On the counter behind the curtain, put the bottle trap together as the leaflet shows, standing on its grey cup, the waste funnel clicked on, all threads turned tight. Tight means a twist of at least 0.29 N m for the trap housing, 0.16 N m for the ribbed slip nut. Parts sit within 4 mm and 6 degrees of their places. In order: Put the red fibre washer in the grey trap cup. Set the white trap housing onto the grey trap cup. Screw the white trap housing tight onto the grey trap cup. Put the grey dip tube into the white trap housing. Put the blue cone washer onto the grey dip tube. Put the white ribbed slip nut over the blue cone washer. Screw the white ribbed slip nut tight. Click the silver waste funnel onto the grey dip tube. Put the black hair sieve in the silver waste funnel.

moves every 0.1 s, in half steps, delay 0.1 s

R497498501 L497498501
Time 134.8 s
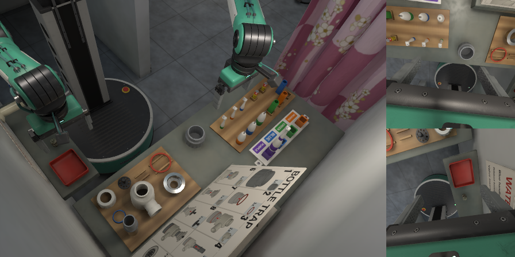C559 R441672335501600500422500438110e381651398 L552661371500600501422501437110e546615463

L491500501500502500500
L470510495497508497500
L432522488493520491500e469532497
L389530478486530486500e448554498
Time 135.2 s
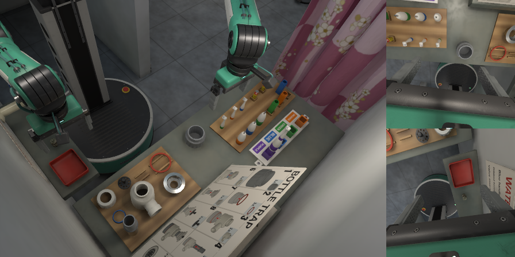C559 R441672335501600500422500438110e381651398 L546664370503600498418501443110e544618463

L346530473478540483500e429566501
L316518473471544485500e416572507
L298496476464546487500e403576513
L297472483459542489500e398572518
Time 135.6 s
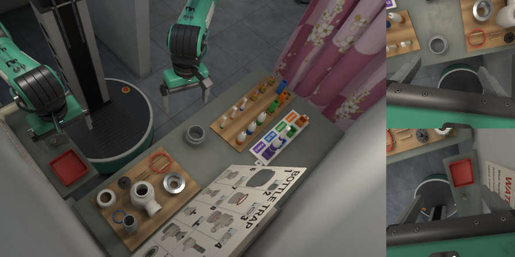C559 R441672335501600500422500438110e380651398 L508668364510597476404502471110e526634465

L313448493456536492500e400562523
L344436500459526496500e411548522
L383438504467518498500e427534520
L428452505478512501500e450520514
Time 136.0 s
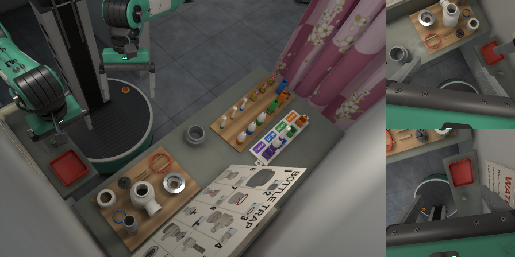C559 R440672335501600500422501438110e381651398 L474656364506585448400501491110e507645470

L467474503489506502500
L490492503
hold
hold
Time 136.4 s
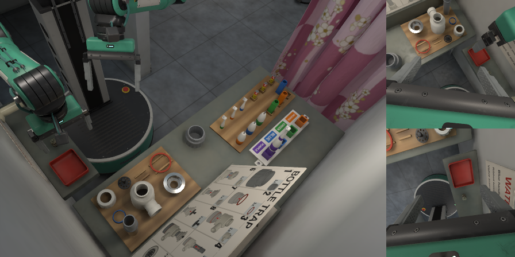C559 R441672335501600500422501438110e381651398 L470653364504582443400500494110e504646471

hold
hold
hold
L499498504
hold
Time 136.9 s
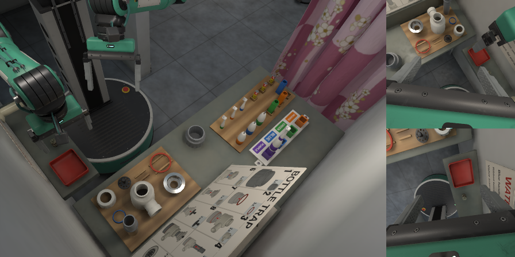C559 R441672335501600500422501438110e381651398 L470653364503582443400500493110e504646471

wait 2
B500502500
B502509498
B504519496
B506530493
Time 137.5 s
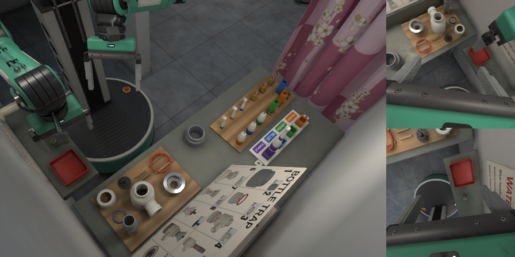C559 R442672336501600500422501438110e384651400 L472653365503582444400500494110e507646473

B508539492
B510548490
B512554489
L499498502 B513560487
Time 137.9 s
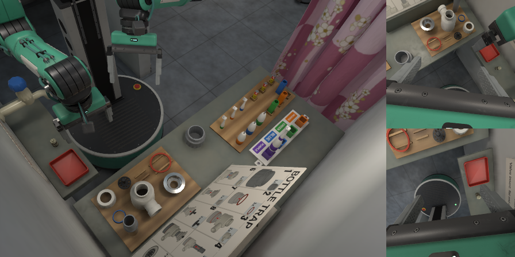C559 R457672345501600500420501440110e400651410 L488653373502582443400500497110e526646479

B513564486
B514566486
B514567486
B514566486
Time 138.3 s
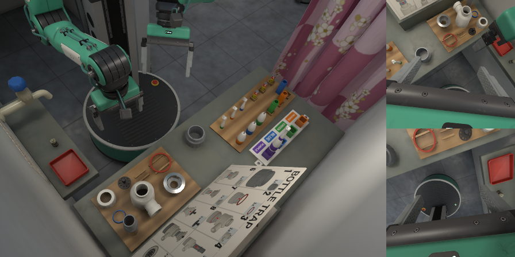C559 R475672355501600500418501443110e417651420 L507653382500582443400500501110e545646485

B513563486
B513559487
B511554489
B510547491
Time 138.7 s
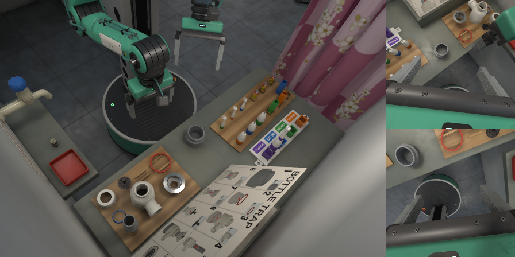C559 R498672366500600500415500447110e445651435 L530653391497582443400500505110e576646494

B508539492
B506528493
B504519496
B502509498
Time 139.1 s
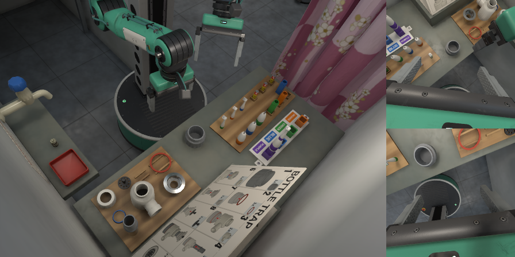C559 R508672371500600500414500449110e456651440 L541653395496582443400499507110e588646497

hold
hold
hold
hold
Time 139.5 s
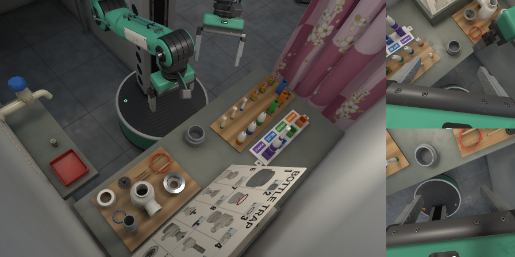C559 R507672370501600500414501449110e457651440 L540653395496582443400500507110e589646497

hold
R501500503 L501500503
R499508502e501510498 L499508502e501510498
R497522501e501526498 L497522503e501526498
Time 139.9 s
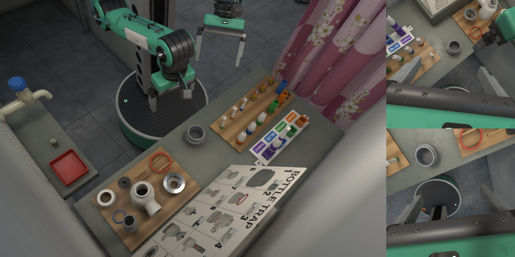C559 R508673370501600500414500449110e457652440 L541654395496582443400500507110e589646497

R499538502e501538498 L499538504e501538498
R499548502e500542500 L501548503e501542503
R499550502e499542502 L501550503e500544504
R499544504e500542500 L499544502e500542500
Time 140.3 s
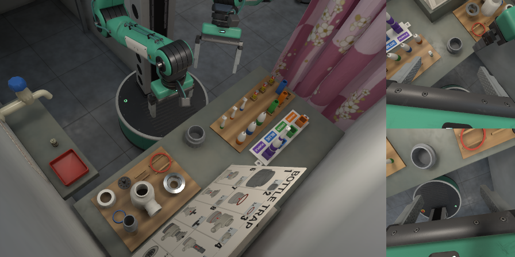C559 R507683370501600500414501449110e456661441 L541664395496582443400500507110e589655498

R500542504e501542498 L499542502e500542500
R501540503e501542496 L499540502e501542498
R500538500e503542497 L499538502e501542498
R499540502e503542497 L499540502e501542498
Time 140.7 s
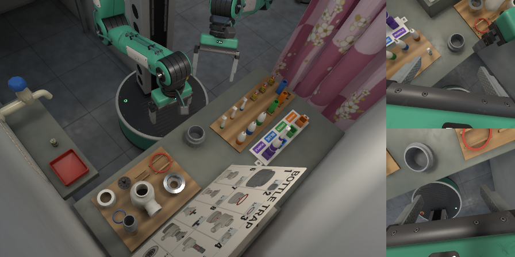C559 R507692370501600500414501449110e456670441 L541673395496582443400500507110e589664498

R499540502e501542498 L499540502e501542498
R499540502e501542498 L499540504e501542498
R499538502e503542497 L499540504e501542498
R499534502e503542497 L501534503e501542496
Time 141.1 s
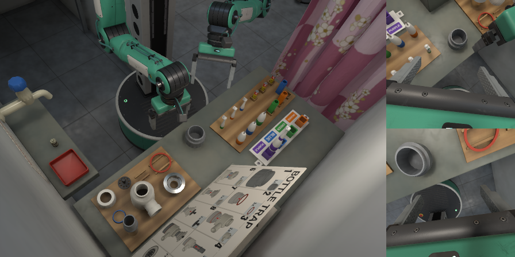C559 R507701370501600500414501449110e456679441 L540682395496582443400500507110e589673497

R501522503e505536493 L501522503e500534494
hold
hold
hold
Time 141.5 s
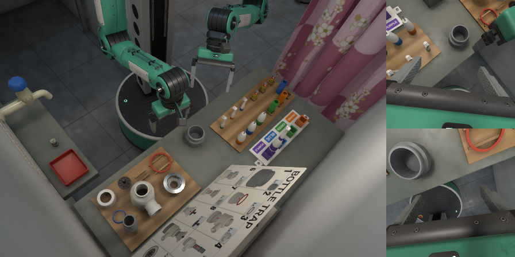C559 R508704370501600500414501449110e457683440 L541685395496582443400500507110e589678497

hold
hold
R501492492500508500500e501498485
R501486481500518500500e474492454
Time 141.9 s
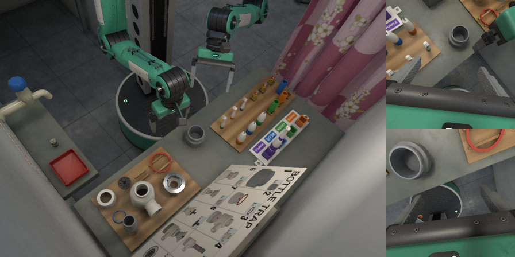C559 R508703370501600500413501451110e457683439 L541685395496582443400500507110e589678497

R502478473500528500500e451482424
R500474466500534500500e451476418
R499472463500536500500e465474423
R501472464500536500500e474474431
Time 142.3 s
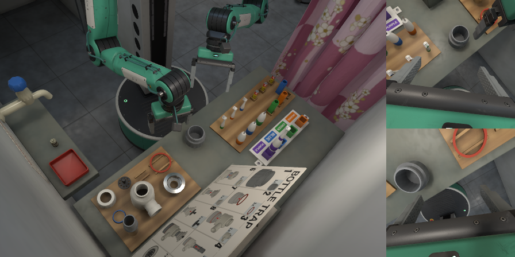C559 R508698363500600500404500472110e447679424 L540685395496582443400500507110e589678497

R502472465500536500500e482474438
R502472465498536499500e487474442
R502472465498536499500e492474448
R502472465500536500500e495472449
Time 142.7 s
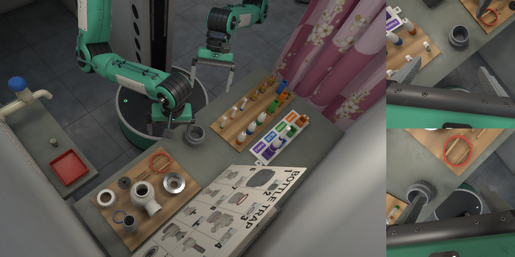C559 R508693355500600500400500499110e444673411 L541685395496582443400500507110e589678497

R502470465500536500500e499472451
R502472465500536500500e500474455
R504470465500536500500e503474458
R502470465498534499500e503472458
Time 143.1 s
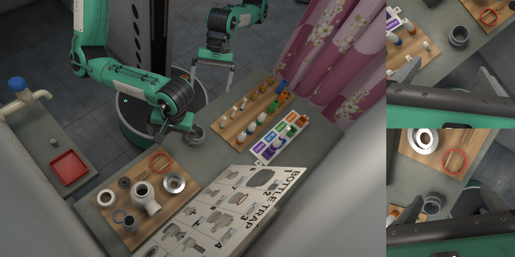C559 R509687346500600500403500526110e443668402 L540685395496582443400500507110e589678497

R502472465498534499500e504472461
R502472465500536500500e506472462
R502470465500536500500e508472462
R504470465500536500500e509474465
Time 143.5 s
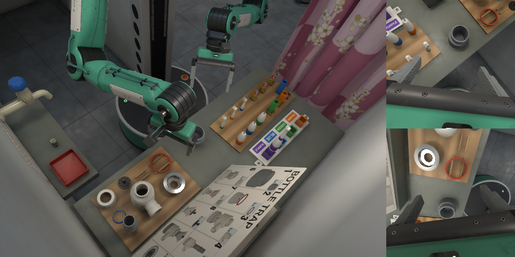C559 R509681338500600500414500550110e444662394 L540685395496582443400500507110e589678497

R504472467500536500500e510474467
R503472469497534501500e509474471
R501478475497526501500e508478477
R502484484500518500500e508484484
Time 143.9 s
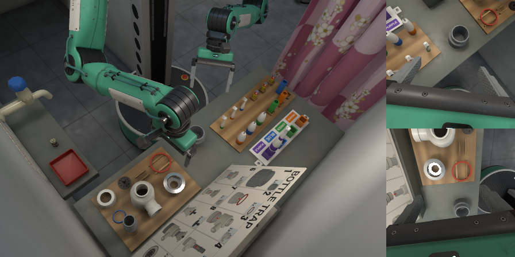C559 R510676331499600500428500570110e446657388 L540685395496582443400500507110e589678497

R503490492
hold
R499498502498500499500
hold
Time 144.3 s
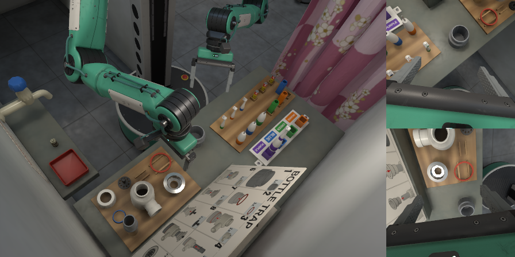C559 R510675330500600500431500572110e446656387 L540685395496582443400500507110e589678497

R499500504500500500478 L500500500498500499482
R496516511500492500500e482496498 L492514493494500500500
R491538518500480500500e456492497 L484530486487500501500
R482558525500470500500e434482495 L475544480478498502500
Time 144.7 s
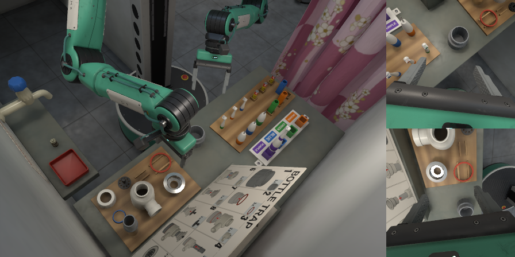C559 R509679331500600500426500568088e441655387 L539688393496580440400500507092e588679499

R478568530500466500500e425474496 L473550475474498501500
R478570530500464500500e439482503 L476542478478500501500
R481572529501464498500 L484530486485500501500
R487576525501472498500 L494516493
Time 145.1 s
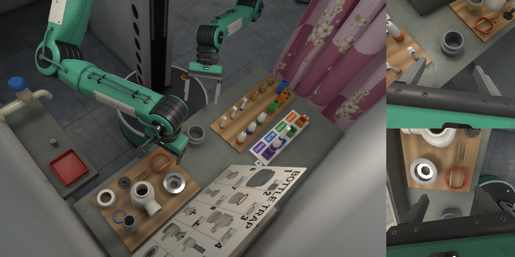C559 R504695337500600500411500546088e428652388 L534697388496570428400500506092e585680504

R489578519500482500500
R493568512
R497552508500498500500
R500528504
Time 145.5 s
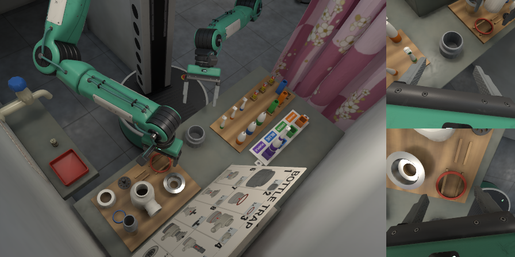C559 R503710340500600500408500539088e426655392 L534698388496569428400500506092e584681504

hold
hold
R499496502
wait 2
R501496503
